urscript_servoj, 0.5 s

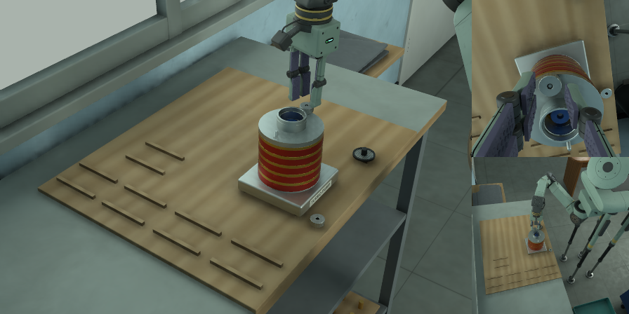R joints 61 110 -62 119 -58 102 -8, 581 32 196, 0 0 -100, -96 27 0, 31. Torso joints 619. Base. Camera 88 918 780, 48 -65 -59, -81 -59 -1
servoj([1.0622, 1.9185, -1.0853, 2.0748, -1.0200, 1.7877, -0.1377])
rq_move(190)
set_torso([0.619])
set_base([0.000, 0.000, 0.0000])

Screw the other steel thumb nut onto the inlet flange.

servoj([0.9530, 1.9452, -0.9525, 2.0385, -0.9212, 1.8937, -0.3553])
rq_move(165)
